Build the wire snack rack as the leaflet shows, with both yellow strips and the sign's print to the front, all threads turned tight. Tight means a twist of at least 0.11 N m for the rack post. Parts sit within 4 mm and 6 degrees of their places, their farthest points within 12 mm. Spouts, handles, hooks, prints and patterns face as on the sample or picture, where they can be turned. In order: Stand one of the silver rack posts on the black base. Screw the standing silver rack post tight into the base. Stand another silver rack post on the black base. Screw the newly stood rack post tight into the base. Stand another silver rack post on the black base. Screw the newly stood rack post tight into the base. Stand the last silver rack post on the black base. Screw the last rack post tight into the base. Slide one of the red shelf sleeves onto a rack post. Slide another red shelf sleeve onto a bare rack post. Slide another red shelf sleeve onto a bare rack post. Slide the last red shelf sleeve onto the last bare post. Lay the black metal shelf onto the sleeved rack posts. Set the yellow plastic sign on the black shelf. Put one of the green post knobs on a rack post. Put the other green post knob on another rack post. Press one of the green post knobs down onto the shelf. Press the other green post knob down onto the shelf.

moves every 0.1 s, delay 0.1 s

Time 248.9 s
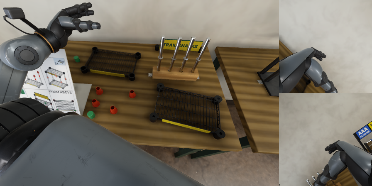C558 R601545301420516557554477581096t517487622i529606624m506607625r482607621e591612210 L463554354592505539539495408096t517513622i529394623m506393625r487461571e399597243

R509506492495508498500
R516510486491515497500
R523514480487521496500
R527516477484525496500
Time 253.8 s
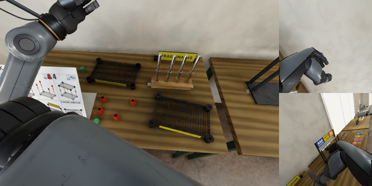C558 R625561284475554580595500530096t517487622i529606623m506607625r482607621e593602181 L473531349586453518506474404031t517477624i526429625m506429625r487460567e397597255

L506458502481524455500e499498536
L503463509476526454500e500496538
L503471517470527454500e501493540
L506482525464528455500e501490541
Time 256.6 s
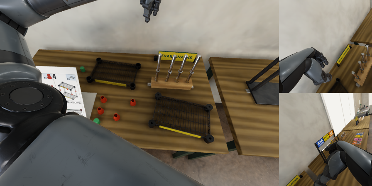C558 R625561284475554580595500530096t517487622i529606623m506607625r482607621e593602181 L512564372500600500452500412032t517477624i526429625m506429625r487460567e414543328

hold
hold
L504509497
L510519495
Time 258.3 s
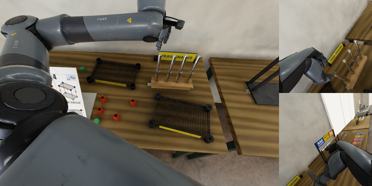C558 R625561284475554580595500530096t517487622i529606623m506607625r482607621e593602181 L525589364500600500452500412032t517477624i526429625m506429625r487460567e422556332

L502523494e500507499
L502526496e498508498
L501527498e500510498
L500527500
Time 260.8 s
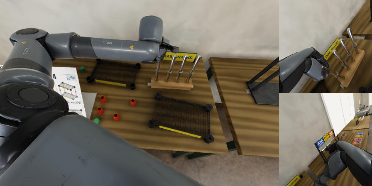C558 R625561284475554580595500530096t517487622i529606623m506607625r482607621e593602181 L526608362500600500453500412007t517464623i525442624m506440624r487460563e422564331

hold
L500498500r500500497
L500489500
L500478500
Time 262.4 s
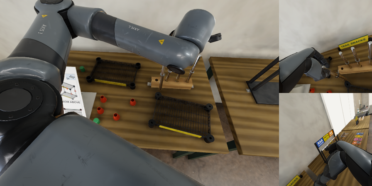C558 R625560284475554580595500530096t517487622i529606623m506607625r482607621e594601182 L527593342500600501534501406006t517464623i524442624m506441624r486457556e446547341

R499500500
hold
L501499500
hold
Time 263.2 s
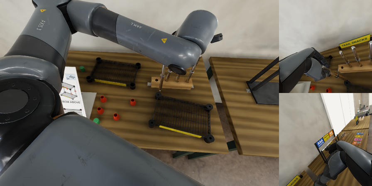C558 R625560284475554580595500530096t517487622i529606623m506607625r482607621e594601181 L527594341500600500535500406006t517464623i524442624m506441624r486457556e447544341

L500509495e503495500
L500507497e501494500
Le500494500
L500500500
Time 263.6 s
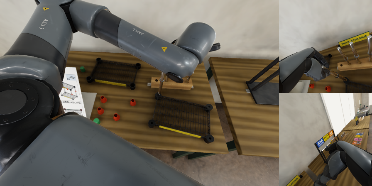C558 R625561284475554580595500530096t517487622i529606623m506607625r482607621e593601181 L527599339499600500536500407006t517464623i524442624m506441624r486457556e449543341

hold
hold
hold
L498501500e500495499
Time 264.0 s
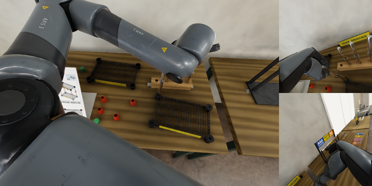C558 R625561284475554580595500530096t517487622i529606623m506607625r482607621e593602181 L527599339499600500536500407006t517464623i524442624m506441624r486457556e449542341

L497502500e498491499
L498502500e499491499
L499502500e501493499
L499503500e501493499
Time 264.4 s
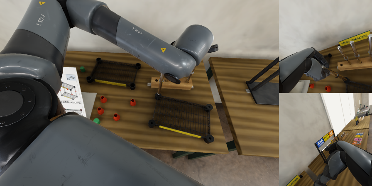C558 R625561284475554580595500530096t517487622i529606623m506607625r482607621e594601181 L526600339499600500536500407006t517464623i524442624m506441624r486457556e449539340

L498504500e500493499
L498505501e500494499
L499504501e499495500
L500504500e501498500
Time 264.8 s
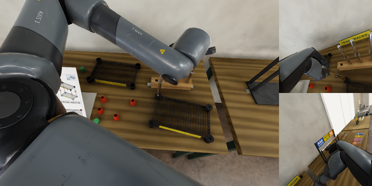C558 R625561284475554580595500530096t517487622i529606623m506607625r482607621e593602181 L526602339499600500536500407006t517464623i524442624m506441624r486457556e448537340

L500504500e501500500
hold
hold
hold
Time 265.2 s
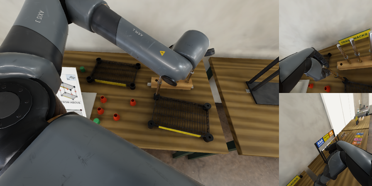C558 R625561284475554580595500530096t517487622i529606623m506607625r482607621e593602181 L525603339498600500536500407006t518464623i525442625m506441624r486457556e449536340

L500502500
L500503500
hold
L500503500
hold
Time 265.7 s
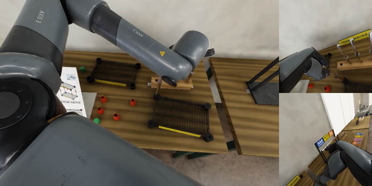C558 R625561284475554580595500530096t517487622i529606623m506607625r482607621e594602181 L526604339498600500536501407006t518464623i525442625m506442624r486457556e449536340

hold
L501503500
L501503500500500499500
L502503500
L502503501499504499500
L502503501499523499500
L502503500500541500500
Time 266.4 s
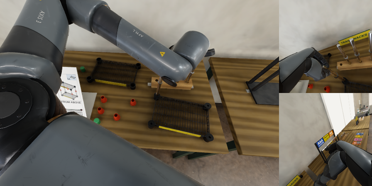C558 R625561284475554580595500530096t517487622i529606623m506607625r482607621e594602181 L526604340499600500530500405006t518464623i525442624m506441624r486457556e446536340

L501503499501538500500e465495491
L500503500500526500500
L501503500500520500500
L501503500500519500500
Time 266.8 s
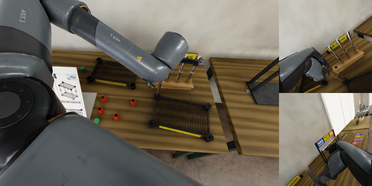C558 R625560284475554580595500530096t517487622i529606623m506607625r482607621e594601181 L526604339500600501482500402006t518464623i525442624m506442624r486457556e434534336

L501504499499519500500e478523494
L501504499499519501500e475547495
L500505500499522501500e474557490
L499505500500525501500e473545485
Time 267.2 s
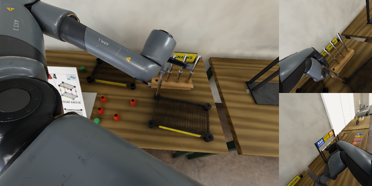C558 R625561284475554580595500530096t517487622i529606623m506607625r482607621e594602181 L526604339500600500459500409006t517464623i525442624m506441624r486457556e426543335

L499505500500527501500e476521485
L499505500500530501500
L499505500499539501500
Re501500499 L499506500499547502500e485475490
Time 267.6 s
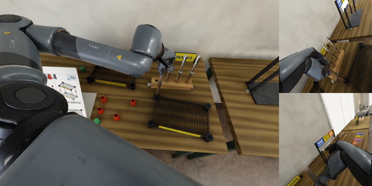C558 R625561284475554580595500530096t517487622i529606623m506607625r482607621e593602181 L526604339500600501427501432006t517464623i525442624m506441624r486457556e416553329

L498505500499548502500e493476494
L498505501499546501500
L499505501498544501500
L499505501499545502500
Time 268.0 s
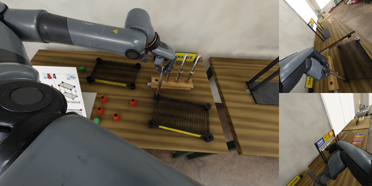C558 R625560284475554580595500530096t517487622i529606623m506607625r482607621e594601181 L526603339500600501400500494006t517464623i524442624m506441624r486457556e412543327

L499505501499546502500
L499505500499550502500t502476490i499513495m500512494
L499505500499554502500
L500505500499555502500
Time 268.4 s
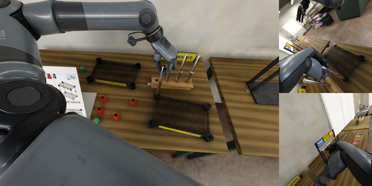C558 R625560284475554580595500530096t517487622i529606623m506607625r482607621e594601181 L526603340500600501419500558006t517464623i524442624m506441624r486457556e422547333

L500505500499555503500e548511517
L500505499499556503500e550503514
L500505499500556502500e548501510
L500505499500556502500e546494507
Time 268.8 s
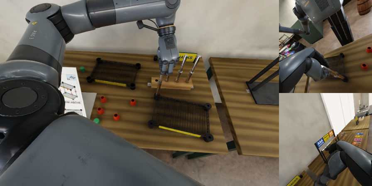C558 R625561284475554580595500530096t517487622i529606623m506607625r482607621e593601181 L526603340501600500497500600006t517464623i524443624m506442624r486457556e446552340

Re500501502 L501504499500555502500e543478504
L502503498501556502500e540465501
L502503498501556502500t502480493i499508497m500508497e536458497
L502503498501556501500t501493498i500503499m500503499e530456493
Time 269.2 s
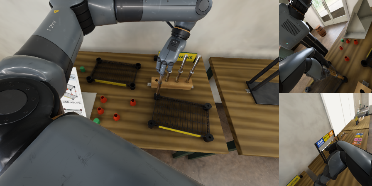C558 R625561284475554580595500530096t517487622i529606623m506607625r482607621e593602181 L526604340501600500563499578006t517465624i524443624m506442624r486457556e458543341

L502503498501552501500t500501500i500499500m500499500e521465492
L502502498500533501500t500502500
L501502498500514501500t499502500i500499500m500498500
Lt499502500i500499500m500497500
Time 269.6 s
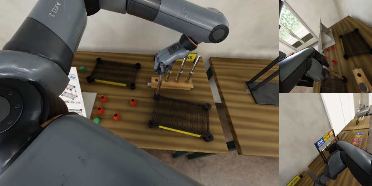C558 R625561284475554580595500530096t517487622i529606623m506607625r482607621e593602182 L526604340500600500598500519010t517467624i525440625m506441624r486457556e467529339

L500502499500501500500t499504500i500497499m500495500
L501501499m500497500
Lt500502500m500499500
Lm500501500
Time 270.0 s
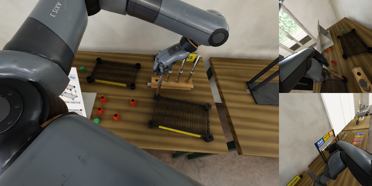C558 R625561284475554580595500530096t517487622i529606623m506607625r482607621e594602181 L526605340500600500599500517017t516470624i525437624m506436624r486457556e467530338

hold
L499500500500488500500i500501500
L499500500500466499500
L499500500499451499500t500501500e490503502
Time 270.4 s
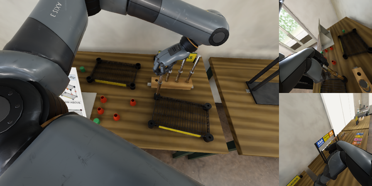C558 R625561284475554580595500530096t517487622i529606623m506607625r482607621e594602182 L526604340500600500595500531017t516471624i525437624m506437624r486457556e466531339

L498500501499446499500r500501502
L498500501499445499500r500501503e476498501
L498500500499446498500i500499501m500499501r500501505
L498500499499446498500r500502506e464494498
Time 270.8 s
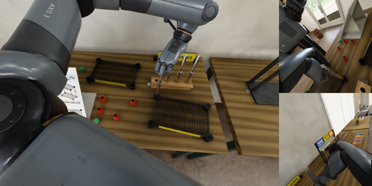C558 R625561284475554580595500530096t517487622i529606623m506607625r482607621e593602181 L526605340500600501553500585018t516471624i525437624m506437624r487458558e460531339

L498500499499446498500r500502506
L499499499499446498500i500499500m500499500r500501505e457491492
L499500499499445498500
L500500500500445498500e458486484
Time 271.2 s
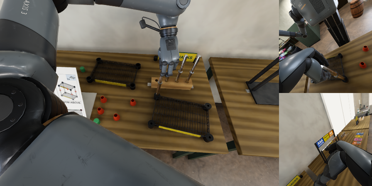C558 R625561284475554580595500530096t517487622i529606623m506607625r482607621e593602181 L525605339500600500475500597019t516471624i525436625m506436625r487460565e444528338

L499500499500446498500
L500499498500451498500e469482480
L501499498500459498500
L502499499500466498500
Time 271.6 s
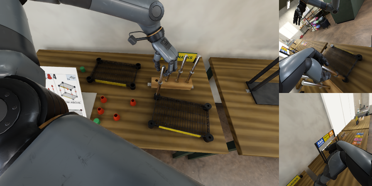C558 R625561284475554580595500530096t517487622i529606623m506607625r482607621e594602181 L525605340499600500410499543020t516471624i525435625m506436625r487460566e426519329

L501500499500469498500e493482487
L501500498500472499500
L501499497499474499500e493496494
L500500497499475499500
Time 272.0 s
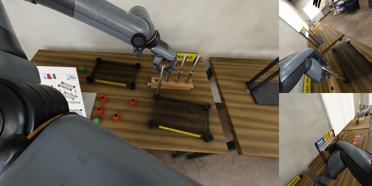C558 R625561284475554580595500530096t517487622i529606623m506607625r482607621e594602181 L525605340499600500400499504020t516471624i525435625m506436625r487460566e424514325

L499500499500474499500
L500500501500468499500
L501500501500461499500
L502499500500459498500e513502509
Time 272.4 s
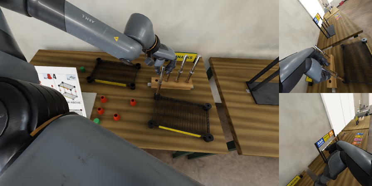C558 R625561284475554580595500530096t517487622i529606623m506607625r482607621e594602181 L526605339499600499410499456020t516471624i525435625m506436625r487460566e420520326

L504499499500464498500e529477506
L504499498500468498500e542459501
L503498500500469499500e544461498
L501498501499462499500e540484505
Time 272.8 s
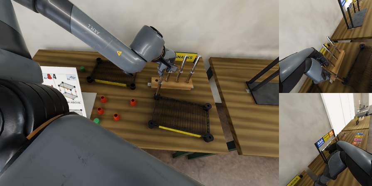C558 R625561284475554580595500530096t517487622i529606623m506607625r482607621e594602181 L526605339500600500440500420020t516471624i525435625m506436625r487460566e431512327

L500500501499452499500t500498500i500501500m500501500
L500501501498447499500t500494500i500505500m500505500
L501501500498447499500
L502500498499461500500t500495500i499505500m500499500
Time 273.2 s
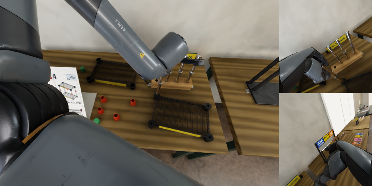C558 R625561284475554580595500530096t517487622i529606623m506607625r482607621e594602181 L526605340501600500511500401014t516468624i525438625m506437625r487460566e455507330

L501500497499483501500t500495500i499506500
L500500497t500495500i499506500
Lt500495500i499506500
Lt500495500i499506499
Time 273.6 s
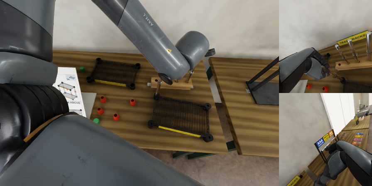C558 R625561284475554580595500530096t517487622i529606623m506607625r482607621e593602181 L526604339500600500536500407008t516463624i524443625m506434625r487460566e458507330

L500501499500516500500t501493497i500506497m500505498
L499501498501538501500t502483493i499510496m500510496r500500497e466500499
L497500498501543501500t504476488i499510495m500514494
L497499499500535500500i499510495r500500497
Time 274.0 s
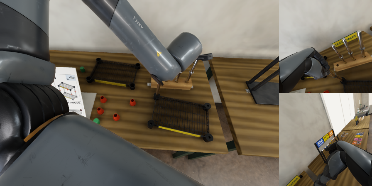C558 R625561284475554580595500530096t517487622i529606623m506607625r482607621e593602181 L526605339499600500501500400002t517460623i524449624m506435625r487460565e447508330

L499500499500529500500t503478490r500500497e479486487
L500499499500528500500t502478490m500514494r500500497e496464475
L499499499500536501500i499509496m500513495r500500497
L498500500500546501500r500500497e451518495
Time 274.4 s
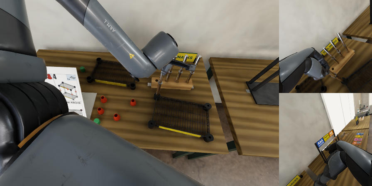C558 R625561284475554580595500530096t517487622i529606623m506607625r482607621e593602181 L525605338499600500457500410000t517459623i524450623m506435625r487460561e440501324

L495500501500551501500e444534499
L494500501501551500500r500499498e466517494
L497500502501541500500e492496493
L500500501501526500500e504490495
